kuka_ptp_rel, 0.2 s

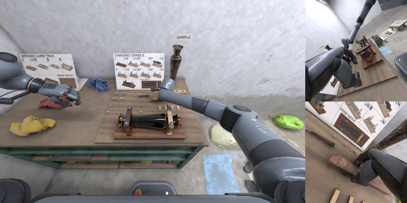R joints 59 33 -70 76 38 -64 67, 693 -78 36, -8 -1 -100, 100 -6 -8, 33, tips 17 26 123, 26 73 125, 6 76 124, -16 80 121. L joints 57 107 -65 97 159 -73 -88, 459 382 225, 3 -26 -97, -16 95 -26, 13, tips 17 -26 108, 26 -67 109, 6 -43 75, -13 -40 66. Torso joints 629. Base. Head 0 47. Camera 130 0 604, 68 0 -73, 0 -100 0

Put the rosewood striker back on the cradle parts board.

R: PTP_REL {A1 0.00, A2 0.06, A3 0.03, A4 0.15, A5 -0.02, A6 -0.09, A7 0.04}
R: GRIP(34.7)
R: SET_thumb({thumb_x -0.1, thumb_y -1.1, thumb_z 0.2})
R: SET_index({index_x 0.1, index_y 1.9, index_z 0.0})
R: SET_middle({middle_x 0.0, middle_y 3.4, middle_z 0.1})
R: SET_ring({ring_x 0.1, ring_y 3.7, ring_z -0.4})
L: PTP_REL {A1 -0.01, A2 0.07, A3 -0.01, A4 0.05, A5 0.04, A6 0.01, A7 -0.04}
